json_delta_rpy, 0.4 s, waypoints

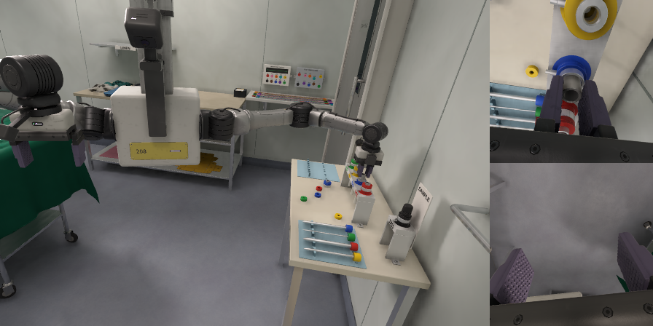R 485 -181 1184, 0 0 -100, 0 -100 0, 94. L 207 803 972, 1 0 -100, 34 94 0, 20. Base. Camera 1099 101 1464, -88 20 -43, 19 98 7

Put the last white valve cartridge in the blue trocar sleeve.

{"right": {"position": {"x": -0.1, "y": -0.8, "z": 0.2}}, "left": {"position": {"x": -0.9, "y": -1.3, "z": -9.1}, "grip": 0.00}}
